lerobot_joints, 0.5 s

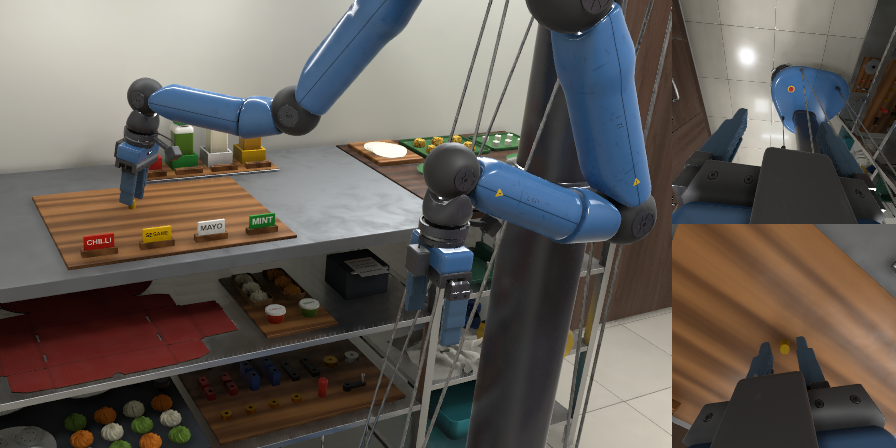R joints 38 28 66 0 -84 0, 519 -563 38, 13 -11 -99, -62 -78 0, 34. L joints 0 -33 145 0 -112 0, 222 216 114, 0 0 -100, 0 -100 0, 94. Torso joints 753. Base. Camera 779 1113 673, -37 -85 -38, -92 38 7
{"right_j1.pos": 38.3, "right_j2.pos": 27.9, "right_j3.pos": 66.0, "right_j4.pos": 0.0, "right_j5.pos": -84.1, "right_j6.pos": 0.0, "right_grip.pos": 36, "left_j1.pos": 0.1, "left_j2.pos": -33.0, "left_j3.pos": 145.1, "left_j4.pos": 0.0, "left_j5.pos": -112.0, "left_j6.pos": -0.1, "left_grip.pos": 100, "t1.pos": 752.6, "forward.pos": 0.0, "left.pos": 0.0, "turn_left.pos": 0.0}

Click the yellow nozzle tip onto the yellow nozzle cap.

{"right_j1.pos": 38.3, "right_j2.pos": 28.0, "right_j3.pos": 63.7, "right_j4.pos": 0.0, "right_j5.pos": -81.9, "right_j6.pos": 0.0, "right_grip.pos": 0, "left_j1.pos": 0.1, "left_j2.pos": -33.0, "left_j3.pos": 145.1, "left_j4.pos": 0.0, "left_j5.pos": -112.0, "left_j6.pos": -0.1, "left_grip.pos": 100, "t1.pos": 752.6, "forward.pos": 0.1, "left.pos": 0.0, "turn_left.pos": 0.0}
